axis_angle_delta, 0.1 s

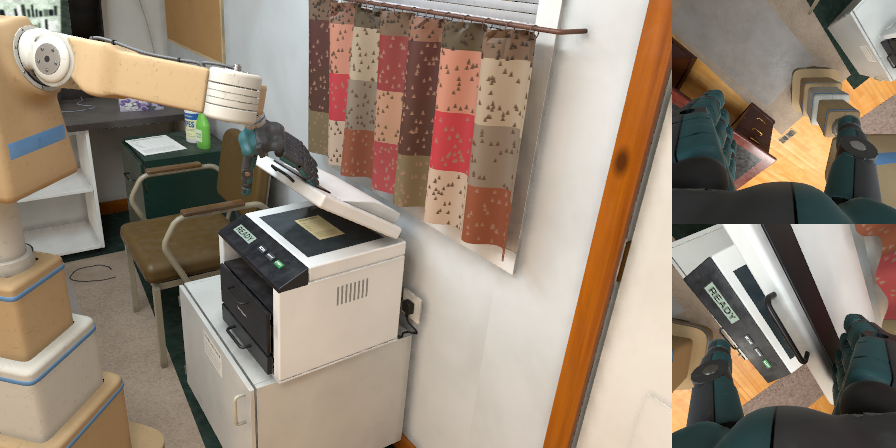R 406 -548 532, 33 -22 -92, 24 -92 31, 156, tips 0 -96 181, 43 94 183, 14 94 183, -14 94 183, -43 94 183. L 282 337 804, 0 0 -100, 0 -100 0, 156, tips 0 97 180, 43 -93 183, 14 -93 183, -14 -93 183, -43 -93 183. Camera -1019 -1054 1093, 88 21 -42, 25 -97 3

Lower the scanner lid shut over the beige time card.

right position: -1.5 1.4 -4.1; rotation: 0.06 -0.99 -0.11 0.8; thumb: 0.0 0.0 0.0; index: 0.0 -0.1 0.0; middle: 0.0 -0.1 0.0; ring: 0.0 -0.1 0.0; little: 0.0 -0.1 0.0
left position: 0.0 0.0 0.0; rotation: 1.00 -0.03 0.01 0.1
